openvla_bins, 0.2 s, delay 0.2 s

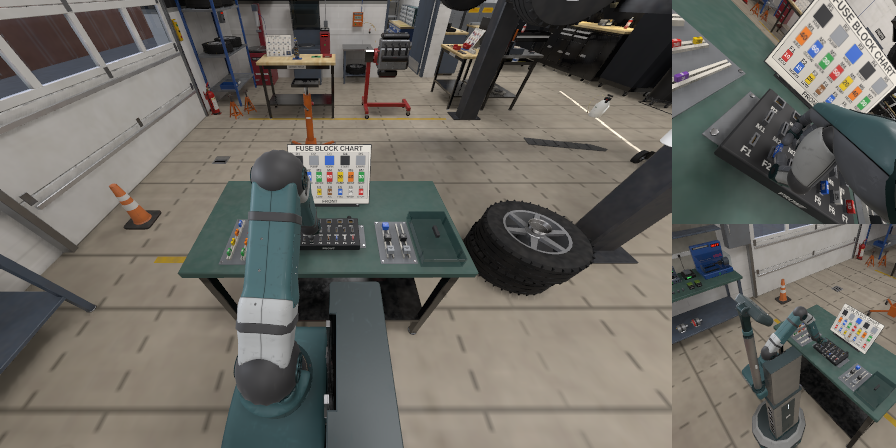R -101 58 989, 0 68 73, 6 -73 68, 6, tips 17 32 106, 18 61 108, 6 45 63. Base. Head -90 47. Camera 817, 0 -69 -73

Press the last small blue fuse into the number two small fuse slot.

128 130 130 128 128 128 0 128 128 128 128 127 128 128 128 128 128 128 128 128 128
